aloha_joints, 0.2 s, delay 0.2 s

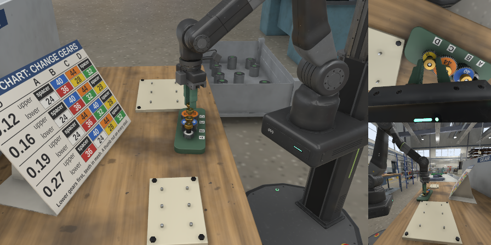R joints 14 30 98 0 52 -13, 454 -166 66, 0 0 -100, 2 100 0, 23. Torso joints 393. Camera 924 622 529, -43 -75 -50, -87 49 0
[0.243, 0.519, 1.718, -0.002, 0.906, -0.226, 0.21, 0.393]

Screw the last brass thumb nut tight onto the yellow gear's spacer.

[0.245, 0.519, 1.721, 0.002, 0.905, 0.654, 0.12, 0.393]
